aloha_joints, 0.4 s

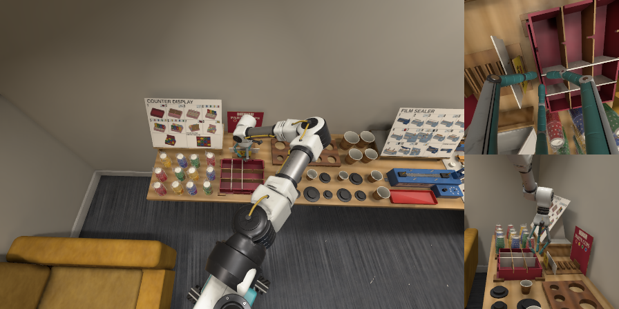R joints 69 99 -105 103 87 -55 -73, 280 -651 88, -2 4 -100, 22 97 4, 23, tips 0 -18 199, 15 9 199, -15 9 199. Torso joints 509. Base. Head -59 60. Camera 7 -71 1212, 26 -43 -86, -86 -52 0
[1.207, 1.724, -1.837, 1.798, 1.521, -0.960, -1.280, 0.13, 0.000, -0.018, 0.199, 0.015, 0.009, 0.199, -0.015, 0.009, 0.199, 0.509, 0.000, 0.000, 0.000, -1.029, 1.039]

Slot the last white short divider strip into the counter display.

[1.194, 1.576, -1.796, 1.453, 1.709, -1.013, -2.212, 0.13, 0.000, -0.018, 0.199, 0.015, 0.009, 0.199, -0.016, 0.009, 0.199, 0.509, 0.000, 0.000, 0.000, -1.029, 1.039]
